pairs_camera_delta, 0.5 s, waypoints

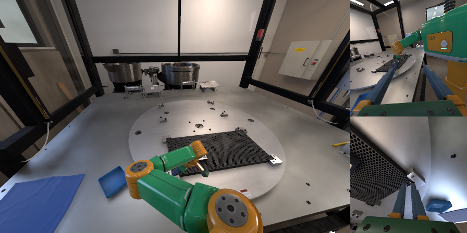R 4 268 571, -33 65 68, -61 41 -68, 12. L -273 283 177, 87 -19 45, 48 50 -72, 80. Camera 1483, 0 -86 -51

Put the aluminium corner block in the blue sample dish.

R: position x=+80 y=-70 z=+40 rotation rx=+5.0 ry=+22.4 rz=+16.9 grip=+28 | L: position x=+0 y=+0 z=+0
